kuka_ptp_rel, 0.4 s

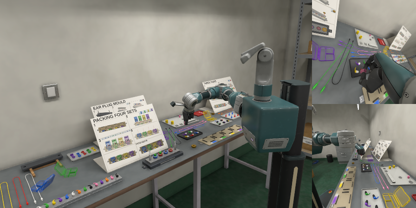R joints 100 91 -99 132 61 -116 127, 340 -419 117, 0 -1 -100, -5 -100 1, 1, tips 18 35 106, 19 58 108, 7 45 63, -10 42 56, -22 42 51. Torso joints 608. Base. Camera 542 991 668, -1 -96 -27, -100 2 -5

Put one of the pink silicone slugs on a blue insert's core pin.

PTP_REL {A1 4.61, A2 -16.31, A3 -5.82, A4 1.77, A5 5.51, A6 0.60, A7 9.08}
GRIP(0.0)
SET_ring({ring_x -0.3, ring_y 1.3, ring_z -1.0})
SET_torso({t1 -1.0})
